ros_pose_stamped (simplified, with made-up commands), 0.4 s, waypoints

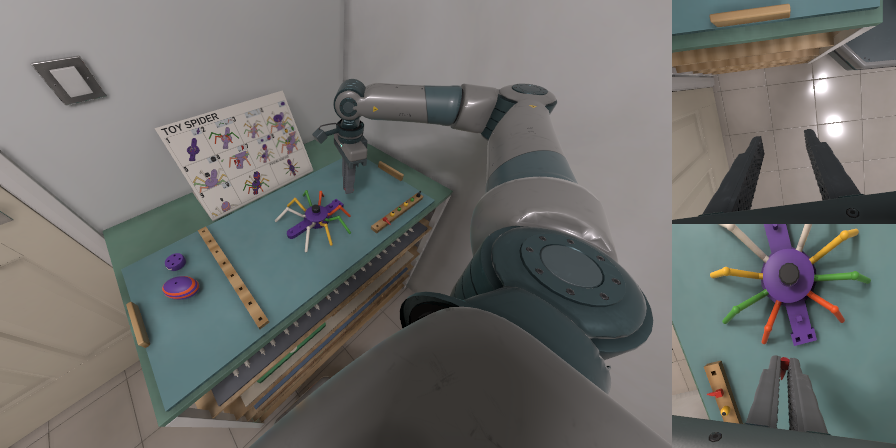R 531 -437 910, -1 -1 -100, 94 -35 0, 10. L 511 363 928, 0 -1 -100, -100 -6 0, 50. Base. Head -39 49. Camera 115 -49 1392, 51 -41 -76, -63 -78 0
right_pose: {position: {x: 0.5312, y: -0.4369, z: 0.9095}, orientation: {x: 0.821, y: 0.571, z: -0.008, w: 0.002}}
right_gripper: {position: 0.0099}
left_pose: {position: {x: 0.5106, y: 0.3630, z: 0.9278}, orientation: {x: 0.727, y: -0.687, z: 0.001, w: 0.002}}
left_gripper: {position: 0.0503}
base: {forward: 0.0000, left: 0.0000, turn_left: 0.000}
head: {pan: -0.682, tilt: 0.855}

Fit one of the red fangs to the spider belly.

right_pose: {position: {x: 0.5739, y: -0.4304, z: 0.8659}, orientation: {x: 0.690, y: 0.724, z: 0.000, w: 0.001}}
right_gripper: {position: 0.0003}
left_pose: {position: {x: 0.5106, y: 0.3630, z: 0.9277}, orientation: {x: 0.727, y: -0.687, z: 0.002, w: 0.003}}
head: {pan: -0.679, tilt: 0.856}
